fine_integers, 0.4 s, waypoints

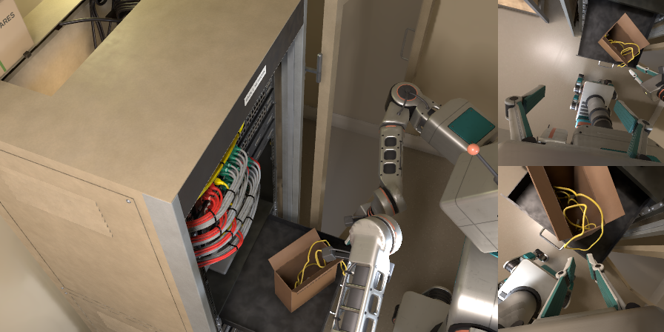R 433 -65 181, 26 9 -96, 75 -65 14, 28. L 357 218 468, 0 0 -100, 0 -100 0, 144. Camera 319 782 1645, 29 -54 -79, -91 -41 -6
43349,-6474,18082,27977,13076,4277,2814,35736,21830,46796,31389,20,-5,14400

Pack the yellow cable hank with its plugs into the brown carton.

45599,-8423,14944,31639,5224,4121,2817,35740,21820,46771,31396,22,-11,14400
